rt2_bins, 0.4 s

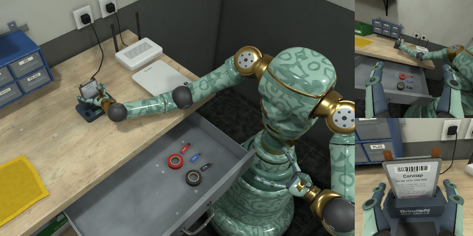R 470 -564 237, 0 -99 -13, -100 0 1, 83, tips 0 -48 96, 0 49 96. L 364 115 413, -4 -100 -7, -98 2 21, 83, tips 0 50 96, 0 -49 97. Camera 776 216 1021, -44 -46 -77, -72 69 0

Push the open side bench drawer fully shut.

0 129 136 130 128 128 128 2 128 129 128 128 127 128 128 128 128 128 128 128 0 128 128 128 128 128 128
